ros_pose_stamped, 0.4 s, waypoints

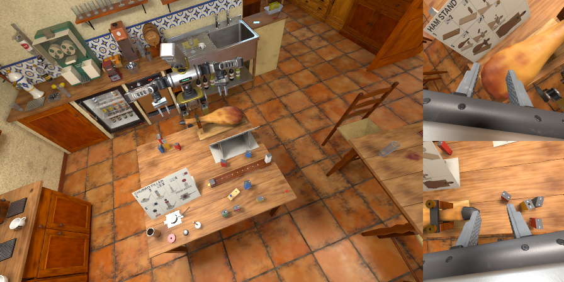R 429 -249 410, 49 7 -87, 14 -99 0, 45. L 431 248 411, 50 -7 -87, -70 -62 -35, 45. Base. Camera 1491 -58 1421, -55 6 -83, 31 94 -14
right_pose: {position: {x: 0.4290, y: -0.2494, z: 0.4102}, orientation: {x: -0.964, y: -0.066, z: -0.257, w: 0.019}}
right_gripper: {position: 0.0446}
left_pose: {position: {x: 0.4314, y: 0.2478, z: 0.4112}, orientation: {x: -0.866, y: 0.429, z: -0.246, w: 0.081}}
left_gripper: {position: 0.0451}
base: {forward: 0.0000, left: 0.0000, turn_left: 0.000}

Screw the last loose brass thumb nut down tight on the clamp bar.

finished: true
